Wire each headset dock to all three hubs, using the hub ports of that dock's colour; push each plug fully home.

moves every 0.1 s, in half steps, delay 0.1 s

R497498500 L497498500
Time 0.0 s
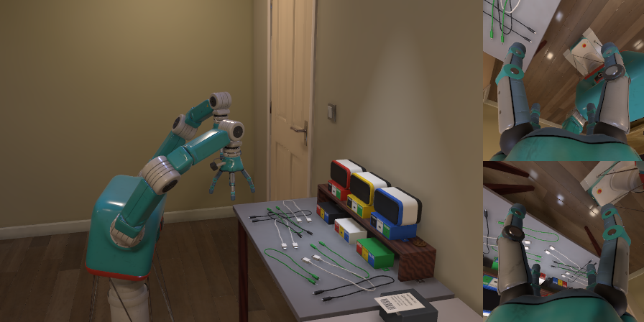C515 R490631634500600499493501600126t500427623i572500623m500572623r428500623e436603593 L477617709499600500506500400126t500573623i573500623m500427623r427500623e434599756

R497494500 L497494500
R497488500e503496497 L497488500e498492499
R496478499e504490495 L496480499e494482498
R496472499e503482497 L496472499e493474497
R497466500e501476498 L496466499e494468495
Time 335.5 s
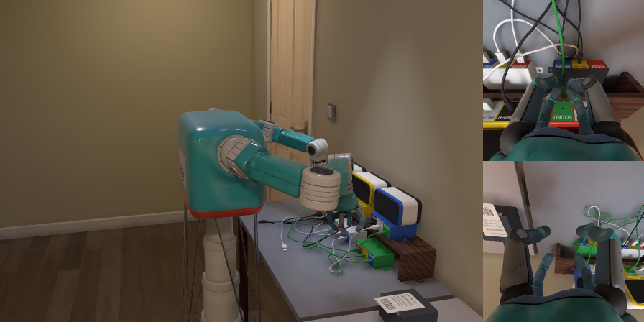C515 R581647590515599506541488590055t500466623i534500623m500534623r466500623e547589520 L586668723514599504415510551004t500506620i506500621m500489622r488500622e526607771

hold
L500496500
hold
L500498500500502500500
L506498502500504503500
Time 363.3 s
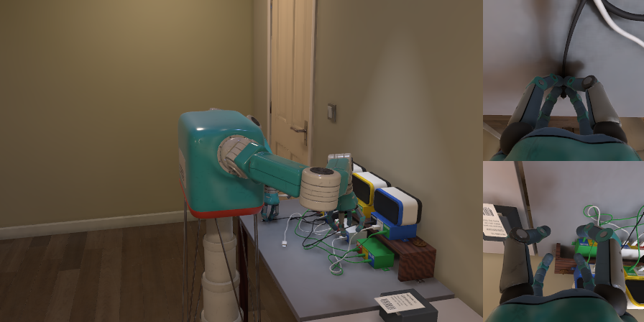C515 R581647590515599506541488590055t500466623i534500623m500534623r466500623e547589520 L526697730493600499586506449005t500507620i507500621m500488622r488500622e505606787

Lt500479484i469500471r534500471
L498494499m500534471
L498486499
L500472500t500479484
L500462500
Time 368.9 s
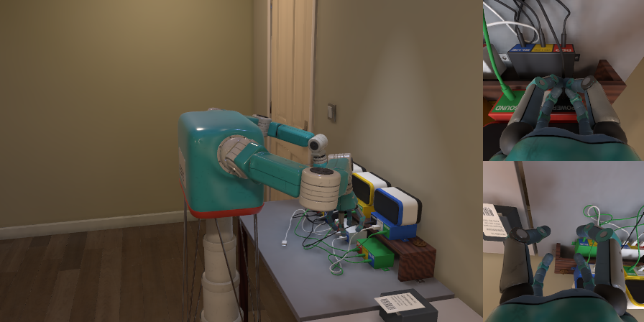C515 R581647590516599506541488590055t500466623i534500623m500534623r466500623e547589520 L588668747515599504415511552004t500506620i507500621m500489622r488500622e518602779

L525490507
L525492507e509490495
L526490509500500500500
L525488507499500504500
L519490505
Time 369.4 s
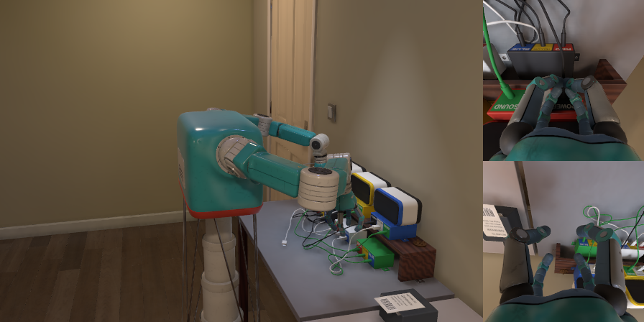C515 R580647590516599506541488590055t500466623i534500623m500534623r466500623e547589520 L589668747510599503415507552004t500506620i507500621m500489622r488500622e521601778

L512492504
L510492503
hold
hold
Lt500480484i470500472m500533471r533500471
L507492503t500490492i481500484m500522482r523500482
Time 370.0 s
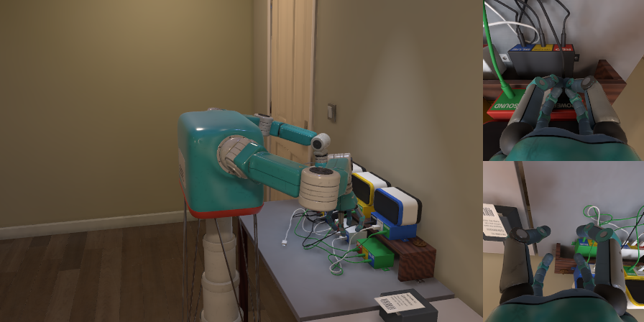C515 R581647590516599506541488590055t500466623i534500623m500534623r466500623e547589520 L589667747511599503415508552004t500506620i507500621m500489622r488500622e520601778

Lt500512501i507500499m500497497r497500497
L506492502t500524503i527500502m500477501r478500501
L506492502t500531504i531500503m500473501r474500501
L506494502i527500503m500471502r471500502
L507494501t500510500i513500501m500471501r476500500
L508490499t500502500i504500500m500470501r490500500
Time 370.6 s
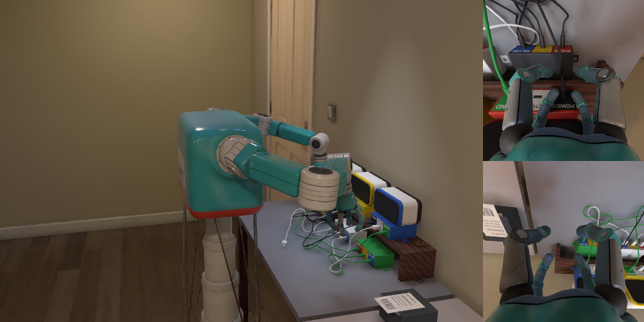C515 R581647590516599506541488590055t500466623i534500623m500534623r466500623e547589520 L588667747512599503415508552045t500537623i535500623m500478621r464500623e519601779

L507480498m500470500r501500500
L503470497m500471500r506500501
L482474493m500474499
L458484489499500502500m500478499
L427496482499514504500m500497500r502500500
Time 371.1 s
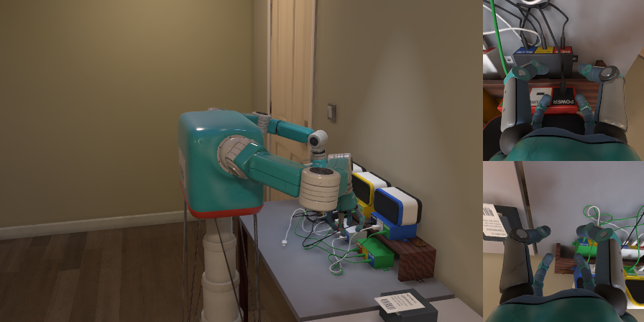C515 R581647590515599506541488590055t500466623i534500623m500534623r466500623e547589520 L584663746512599503415509553074t500537623i537500623m500449622r462500623e516599782

L408496477500530503500m500513502
L400498470502546504500m500517502
L404500463501554506500m500514501
L418506449501558506500
L435510434501562506500
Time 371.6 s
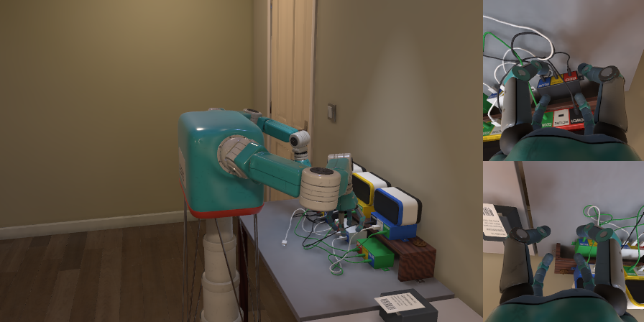C515 R581647590515599506541488590055t500466623i534500623m500534623r466500623e547589520 L560663738510600500440506580063t500537623i537500623m500461623r463500623e506597789

L454516427501562506500e528512481
L471520422499562504500e541516472
L480522420497562503500
L483522419499562502500
L483522419499562502500
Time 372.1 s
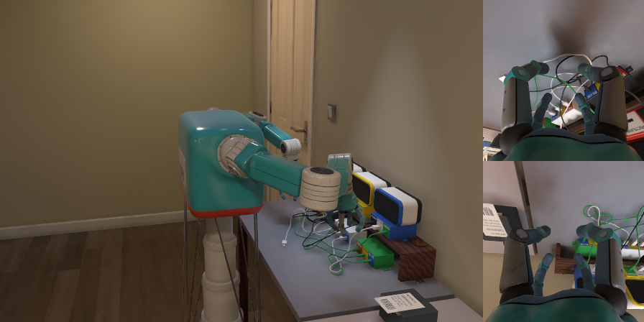C515 R581647590515599506541488590055t500466623i534500623m500534623r466500623e547589520 L550670715505600495500505600060t500537623i537500623m500463623r463500623e516603781

L485522421499562502500
L484524418497562500500
L483524414496562499500
L482526408496560499500
L482528405496558499500
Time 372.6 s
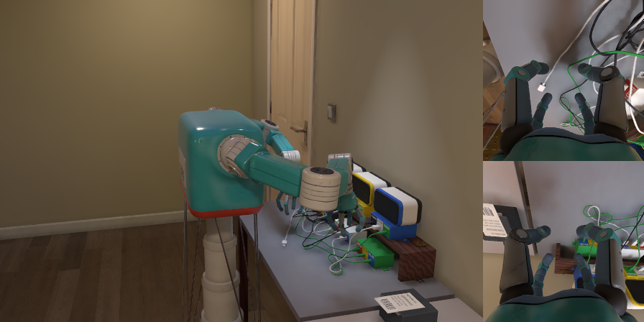C515 R581647591515599506541488590055t500466623i534500623m500534623r466500623e547589520 L546676694501600491551507586060t500537623i537500623m500463623r463500623e529610765

L482528411496552499500
L485530423498542499500
L489534447498528499500
L494534472498516499500
L498522490
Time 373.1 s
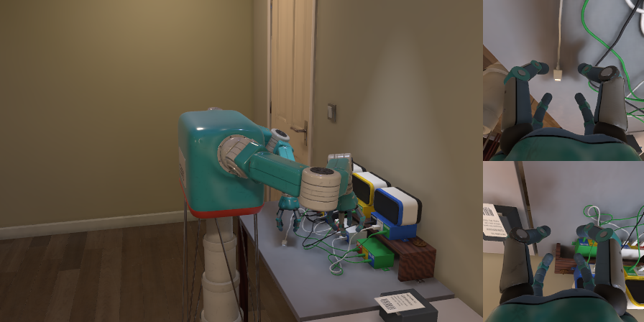C515 R581647590515599506541488590055t500466623i534500623m500534623r466500623e547589520 L543685674498599489580508560060t500537623i537500623m500463623r463500623e535617750

hold
hold
hold
L491506505498504499500t500495500i495500500m500505500r505500500
L484516507498508499500
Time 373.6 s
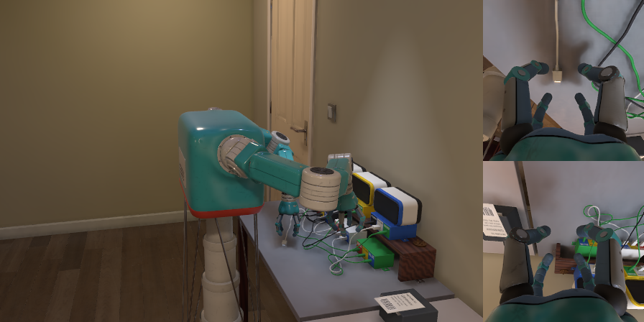C515 R581647590515599506541488590055t500466623i534500623m500534623r466500623e547589520 L542688674498599489581508558059t500536623i536500623m500464623r464500623e535618750

L487524507500508500500t500495500i495500500m500505500r505500500
L491528505t500495500i495500500m500505500r505500500
L494532501500502500500t500499500i498500500m500502500r502500500
L497532500t500491497i488500496m500513496r513500496
L499518502t500498500i498500500m500502500r502500500
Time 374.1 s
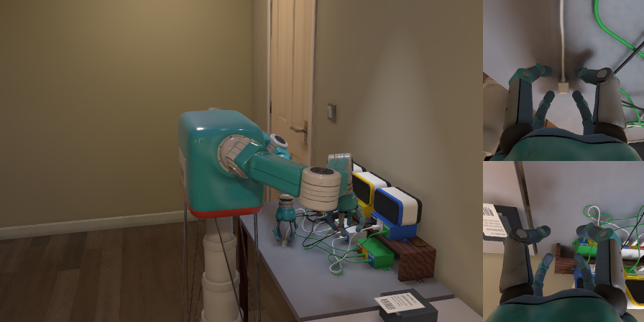C515 R581647590515599506541488590055t500466623i534500623m500534623r466500623e547589520 L540696675498599489584508554044t500529623i529500623m500472623r472500623e533622750

Lt500492498i489500497m500511497r511500497
Lt500503502i503500502m500496502r496500502
Lr496500501
L498498499
Lt500498501i497500501m500504501r504500501
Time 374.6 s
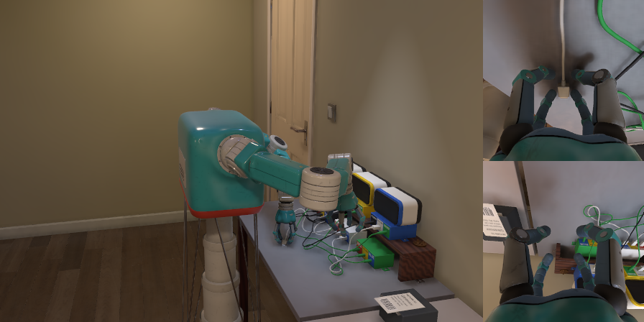C515 R581647590515599506541488590055t500466623i534500623m500534623r466500623e547589520 L540697675498599489584508554039t500525623i526500623m500473623r473500623e532622750

L500502500t500496500m500505500r504500500
Lt500495500i496500500m500506499r505500500
L498504499t500495500i495500500m500506500r506500500
L498506499t500496500i495500500m500506500
Lt500496500m500505500r505500500
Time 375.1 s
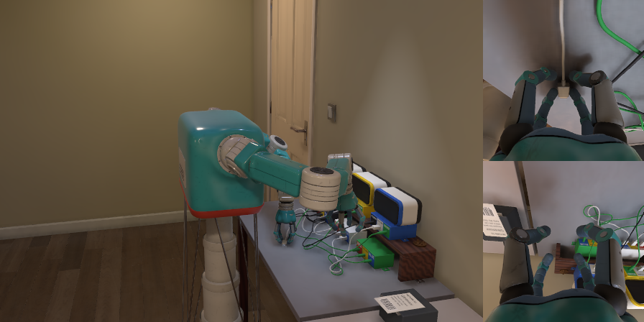C515 R581647590515599506541488590055t500466623i534500623m500534623r466500623e547589520 L540697675498599489584508554027t500520623i521500623m500479624r479500624e533622750

L497506497t500496500i496500500m500500499r500500499
Lt500496500i496500500
Lt500496500i496500500
L497506500t500496501i496500501
Lt500497501i497500501
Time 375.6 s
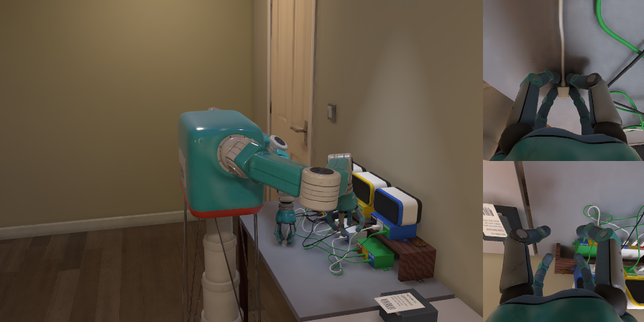C515 R581647590515599506541488590055t500466623i534500623m500534623r466500623e547589520 L540697675498599489584507554021t500513622i515500622m500478623r478500623e532622750

Lt500497501i497500501
Lt500496500i496500500
L496504499t500496500i496500500
Lt500496498i494500497m500507498r507500498
Lt500485491i479500487m500523489r523500489
Lt500477482i467500473m500535476r535500477
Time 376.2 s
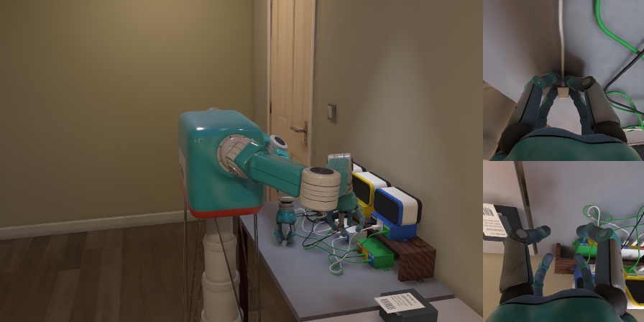C515 R581647590515599506541488590055t500466623i534500623m500534623r466500623e547589520 L540697675498599489584507554017t500509623i511500623m500479623r480500623e532622750

Lt500475480i465500469m500537472r536500473
hold
Li467500471
L498496499
L498488499
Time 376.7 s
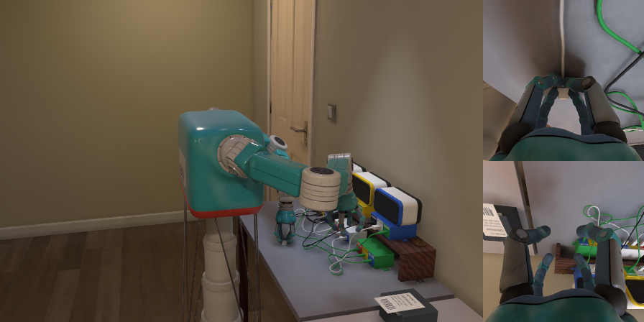C515 R581647590515599506541488590055t500466623i534500623m500534623r466500623e547589520 L540697675498599489584508554012t500506621i507500621m500481622r481500622e532622750

L498474499
L498464499
L498472499
hold
hold
